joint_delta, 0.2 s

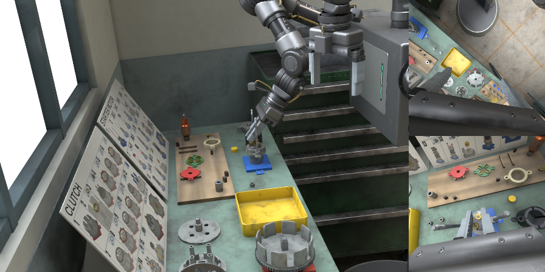R joints 123 -5 -126 138 -69 -29 49, 466 -100 900, 62 -1 -79, 0 -100 0, 19. L joints 162 41 -113 130 -77 58 -157, 320 271 1160, 0 0 -100, -47 88 0, 110. Torso joints 637. Base. Camera 638 1266 1490, -2 -92 -39, -99 6 -10

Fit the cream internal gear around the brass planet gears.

R568538539510520568460500 L502499500499499502499500 T499 B500500500
